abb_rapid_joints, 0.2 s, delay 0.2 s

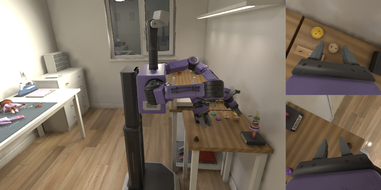R joints 103 22 62 125 33 117 117, 388 -119 881, 34 -44 -83, -79 -61 0, 39. L joints 102 20 52 84 49 61 74, 656 129 853, 56 12 -82, 20 -98 -1, 59. Torso joints 733. Base. Camera 134 -1096 1482, -14 92 -37, 99 13 -5
T_ROB_R: MoveAbsJ [103.3,21.5,62.4,125.0,33.4,117.3,116.7], vmax, fine, tool0;
T_ROB_R: g_MoveTo 38.5;
T_ROB_L: MoveAbsJ [102.0,20.4,52.4,83.5,49.0,60.8,74.2], vmax, fine, tool0;
T_ROB_L: g_MoveTo 58.8;
Set_torso [733.1];
Set_base [0.0,0.0,0.0];

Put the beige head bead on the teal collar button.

T_ROB_R: MoveAbsJ [99.1,21.0,59.2,133.9,28.3,119.0,126.9], vmax, fine, tool0;
T_ROB_L: MoveAbsJ [101.1,19.4,52.6,82.4,48.7,60.5,74.7], vmax, fine, tool0;
